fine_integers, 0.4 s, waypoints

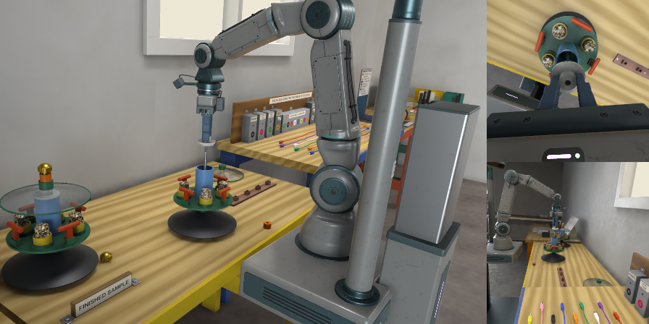R 465 13 287, -1 0 -100, 54 -84 0, 25. Base. Camera -296 884 570, 56 -78 -29, -80 -60 7
46456,1318,28707,-30132,-8854,102,2472,0,0,0

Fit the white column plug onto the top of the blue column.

46481,1346,27825,-30129,-8859,-86,1058,8,-1,0
